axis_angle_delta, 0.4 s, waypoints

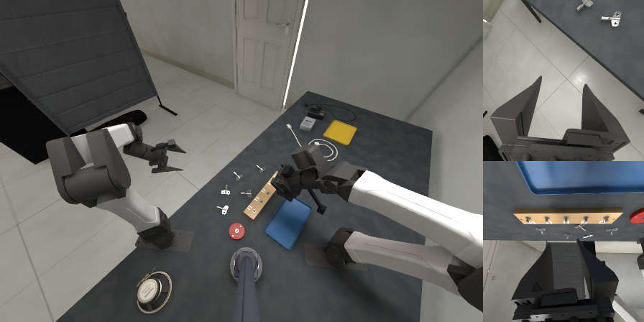R 245 -117 106, 40 51 -76, -88 45 -16, 47. L 340 299 112, 35 -50 -79, -92 -2 -39, 75. Camera -83 7 641, 64 6 -76, 9 -100 0

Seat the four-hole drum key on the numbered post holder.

right position: 1.8 8.6 -4.3; rotation: 0.16 0.25 0.95 24.6
left position: 0.0 0.0 0.0
